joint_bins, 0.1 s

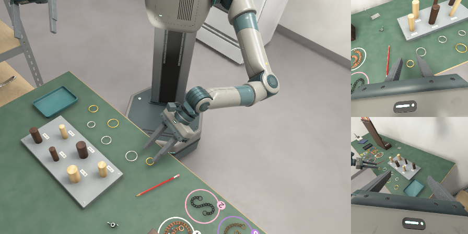R joints -7 69 47 133 -94 80 36, 491 -461 301, 77 25 -58, 8 -95 -30, 128. L joints 61 26 -61 93 -122 63 9, 747 11 59, 44 -51 -74, -75 -66 0, 50. Torso joints 689. Camera 1278 70 923, -64 0 -77, -13 99 11

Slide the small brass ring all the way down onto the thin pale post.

128 128 128 128 128 128 128 255 127 127 128 127 127 127 127 100 128
